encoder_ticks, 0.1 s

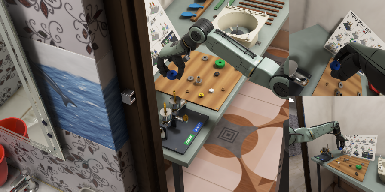R joints -61 11 100 3 -74 -5, 325 514 111, 1 0 -100, 39 92 1, 34, tips 20 28 149, 31 82 150, 8 81 150, -13 50 71. Torso joints 789. Camera -1084 283 1347, 71 18 -68, 15 -98 -10
1348,2172,3187,2084,1208,1989,34,20,28,149,31,82,150,8,81,150,-13,50,71,789

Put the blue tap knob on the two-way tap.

1297,2150,3277,2054,1136,2039,19,21,41,146,30,77,149,8,75,148,-13,50,69,789
